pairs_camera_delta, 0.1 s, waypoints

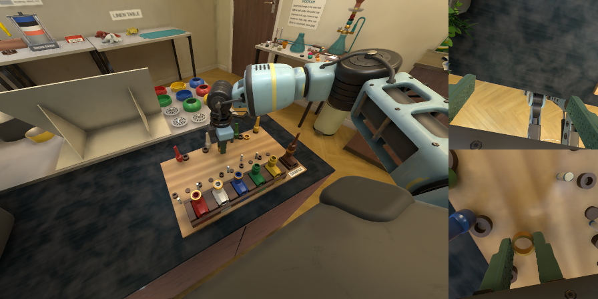R -10 -7 570, 0 67 75, 32 71 -63, 25. L -375 108 179, 0 67 74, 88 -36 32, 110. Base. Head -29 48. Camera 466, 0 -67 -74

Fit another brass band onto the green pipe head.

R: position x=+37 y=+2 z=-57 rotation rx=+0.3 ry=-0.3 rz=-0.7 grip=-25 | L: position x=+0 y=+0 z=+0 | base forward=+0 left=+0 turn_left=+0.0 | head pan=+0.6 tilt=-0.1
